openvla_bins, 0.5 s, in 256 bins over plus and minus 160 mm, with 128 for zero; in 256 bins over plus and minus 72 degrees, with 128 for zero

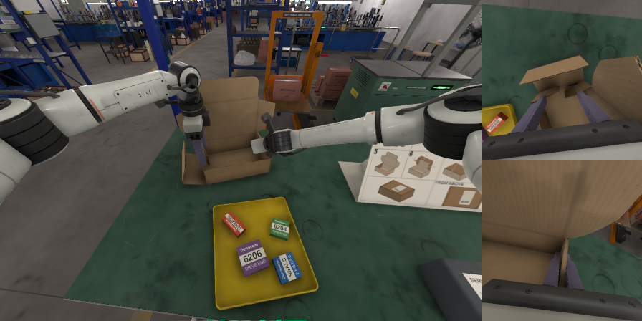R 76 -69 704, -17 -6 98, 96 -24 16, 11. L -137 -27 584, 1 69 72, -12 -72 69, 79. Base. Head 0 46. Camera 485, 0 -70 -71

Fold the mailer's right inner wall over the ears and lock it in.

123 125 128 127 127 129 19 129 114 119 130 128 127 159 128 128 128 128 128
